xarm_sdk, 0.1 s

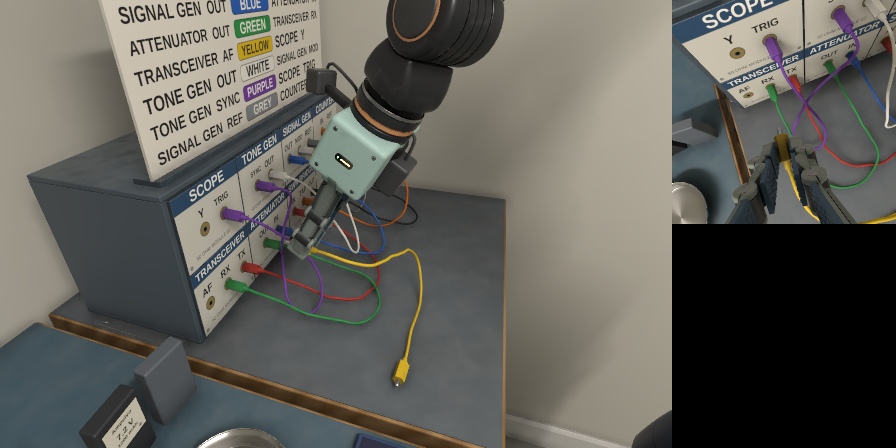R 522 177 173, 50 8 -86, 17 -99 1, 14. Camera 235 477 440, 54 -67 -51, -79 -62 -3
arm.set_servo_cartesian([521.5, 176.7, 173.4, 179.4, -30.3, 10.2])
arm.set_gripper_position(88)

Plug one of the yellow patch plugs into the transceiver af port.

arm.set_servo_cartesian([541.1, 209.2, 133.4, 179.8, -29.9, 14.5])
arm.set_gripper_position(0)
